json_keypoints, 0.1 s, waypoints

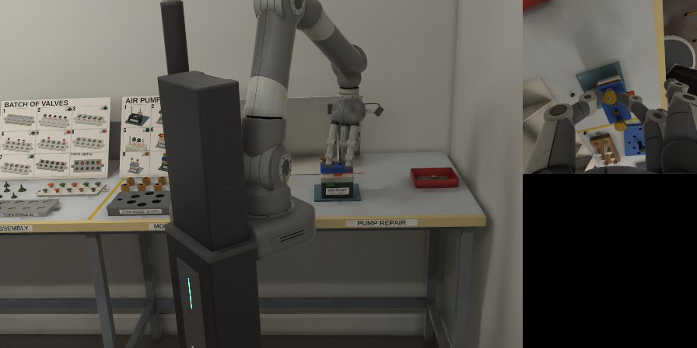R 491 174 941, -1 0 -100, -86 -51 1, 19, tips 0 -22 175, 30 99 175, 0 20 178, -30 99 175. Base. Camera -698 -1167 1521, 51 79 -33, 83 -56 -5
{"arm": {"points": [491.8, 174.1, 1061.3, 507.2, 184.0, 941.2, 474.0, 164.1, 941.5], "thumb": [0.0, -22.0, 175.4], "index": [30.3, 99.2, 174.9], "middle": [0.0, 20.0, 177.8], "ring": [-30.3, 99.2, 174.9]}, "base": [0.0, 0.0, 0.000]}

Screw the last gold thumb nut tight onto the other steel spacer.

{"arm": {"points": [491.8, 174.5, 1062.6, 499.8, 183.2, 942.5, 481.5, 165.2, 942.7], "thumb": [0.0, -20.0, 174.4], "index": [30.3, 99.0, 175.1], "middle": [0.0, 16.6, 176.3], "ring": [-30.3, 99.0, 175.0]}}
